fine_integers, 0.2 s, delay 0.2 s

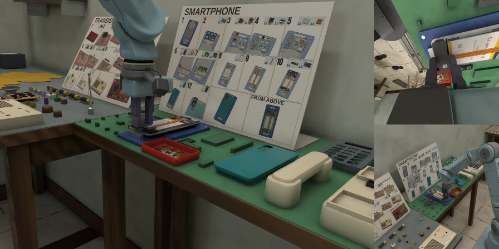R 495 -92 43, 0 0 -100, 100 -1 0, 21. Camera 104 -597 222, 70 66 -28, 69 -72 4
49515,-9173,4333,22276,22108,-28,2106

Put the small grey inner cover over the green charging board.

49507,-9205,4159,22267,22093,-23,1673
